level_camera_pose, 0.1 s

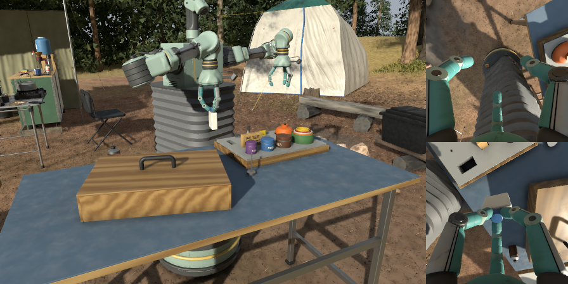R -7 245 1166, 3 100 3, -52 4 -85, 14, tips 0 -16 146, 13 7 146, -13 7 146. L 370 221 1654, 0 100 0, 49 0 -87, 85, tips 0 51 147, 44 -26 146, -44 -25 147. Base. Camera 462, -1 32 95, 100 2 0
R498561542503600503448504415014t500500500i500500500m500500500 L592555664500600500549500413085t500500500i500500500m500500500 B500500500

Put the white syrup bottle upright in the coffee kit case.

R507563553511599511459515410000t500515492i481488488m518487488 L592555664501600500549500413086
